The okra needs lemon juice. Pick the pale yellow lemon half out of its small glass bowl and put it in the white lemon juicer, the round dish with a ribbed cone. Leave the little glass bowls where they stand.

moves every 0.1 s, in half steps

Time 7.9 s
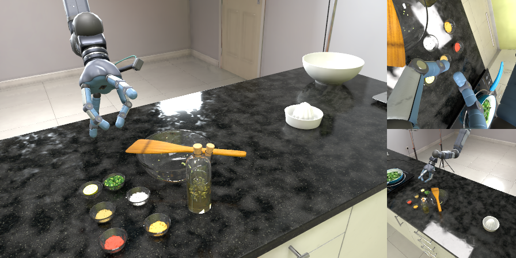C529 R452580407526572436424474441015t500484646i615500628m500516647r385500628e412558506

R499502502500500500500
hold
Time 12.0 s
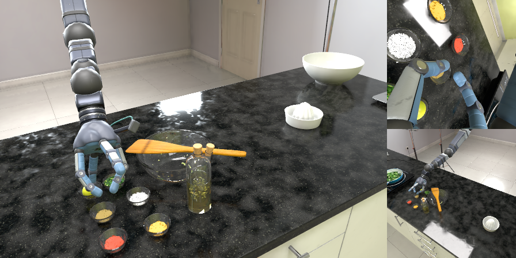C529 R449608384521572434417478449015t500485646i615500628m500516647r386500628e415550488

R504498508r496500497
R506490509500498500500
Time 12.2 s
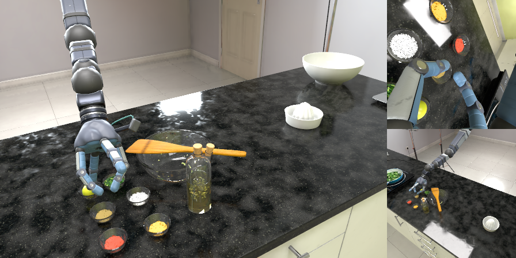C529 R449607385521572434417478449015t500484646i615500628m500516647r383500627e415551489

R507478507r501500500
R505470504r501500501
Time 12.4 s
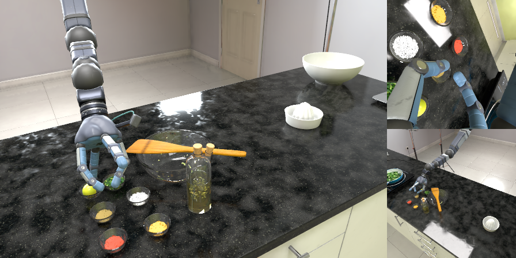C529 R450604386522572434417478449015t500484646i615500628m500516647r385500628e415553490

R502468504r501500501
R494462508500498503500
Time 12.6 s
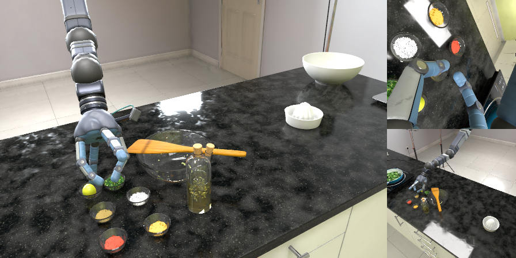C529 R450601386522572434417478449015t500484646i615500628m500516647r384500628e415554491

R487458518501496506500
R471472533503490512500
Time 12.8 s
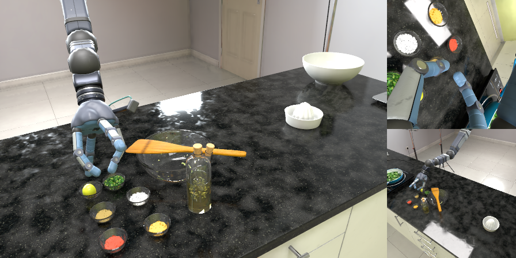C529 R448596389521573435419476447015t500484646i615500628m500516647r384500628e414556492

R455494549508484520500
R446514557511482525500
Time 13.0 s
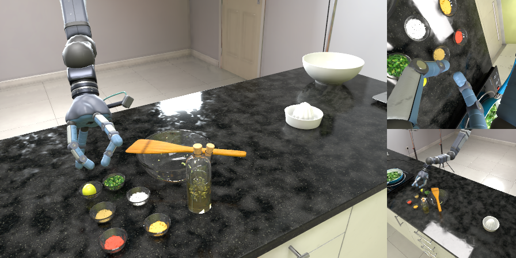C529 R443597395519577439425471441015t500484646i615500628m500516647r384500628e412560495

R447526556511480525500
R450536555512480524500
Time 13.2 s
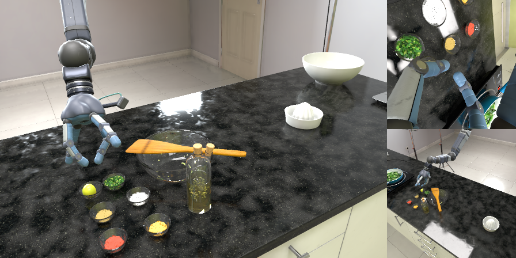C529 R437600401516581443433467434015t500484646i615500628m500516647r384500628e410564498

R450540555512480524500
R462534546512482518500
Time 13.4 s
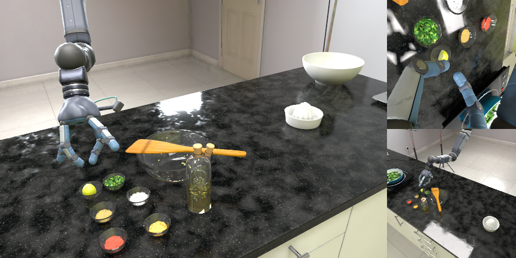C529 R432604407513584448441465428015t500484646i615500628m500516647r384500628e408568502

R471526533508486513500
R483514517504492508500
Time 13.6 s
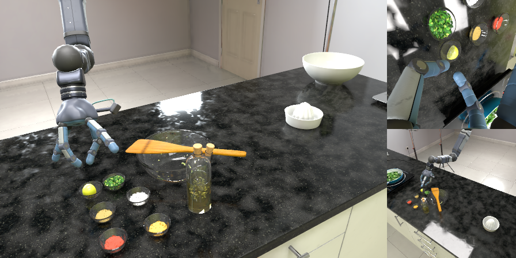C529 R429607410512586451446464424015t500484646i615500628m500516647r384500628e407570504

R494506508
hold
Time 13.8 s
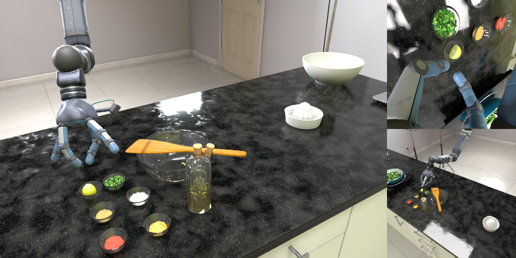C529 R429607411512586451446464424015t500484646i615500628m500516647r384500628e407570504

hold
R504510484507488507500
